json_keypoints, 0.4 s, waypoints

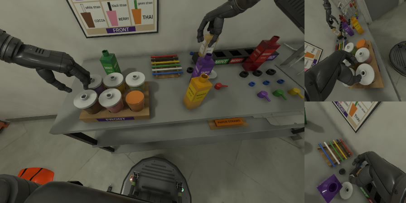R 668 -127 196, -1 0 -100, 79 61 -1, 37, tips 15 20 124, 24 73 126, 6 73 125, -10 40 66, -22 39 60. L 350 313 179, 0 0 -100, -50 87 0, 37, tips 15 -20 124, 24 -73 125, 7 -73 125, -10 -40 66, -21 -39 59. Base. Head 10 45. Camera 169 16 427, 54 12 -83, 17 -98 -3
{"right": {"points": [668.4, -126.8, 316.2, 645.0, -145.0, 196.4, 690.3, -109.7, 196.0], "thumb": [15.4, 20.3, 124.5], "index": [23.8, 72.7, 125.7], "middle": [6.3, 72.9, 125.5], "ring": [-9.5, 40.3, 65.8], "little": [-21.7, 39.0, 59.6]}, "left": {"points": [349.8, 313.4, 299.0, 335.4, 337.9, 179.0, 364.2, 288.1, 179.1], "thumb": [14.6, -20.3, 124.1], "index": [23.5, -72.7, 125.4], "middle": [6.7, -72.7, 125.3], "ring": [-9.7, -40.1, 65.8], "little": [-21.4, -38.6, 58.9]}, "base": [0.0, 0.0, 0.000], "head": [0.176, 0.787]}

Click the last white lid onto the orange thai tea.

{"right": {"points": [686.7, -213.5, 208.6, 667.7, -235.3, 88.7, 705.7, -192.1, 88.6], "thumb": [15.4, 20.5, 124.5], "index": [23.9, 72.7, 125.8], "middle": [6.3, 73.4, 125.5], "ring": [-9.6, 40.3, 65.8], "little": [-21.6, 39.1, 59.7]}, "left": {"points": [350.2, 313.8, 299.6, 335.7, 338.0, 179.5, 364.4, 288.5, 179.7], "thumb": [14.5, -20.5, 124.0], "index": [23.5, -72.6, 125.4], "ring": [-9.8, -40.1, 65.5], "little": [-21.1, -38.6, 59.0]}, "base": [0.0, -0.1, 0.000], "head": [0.175, 0.786]}
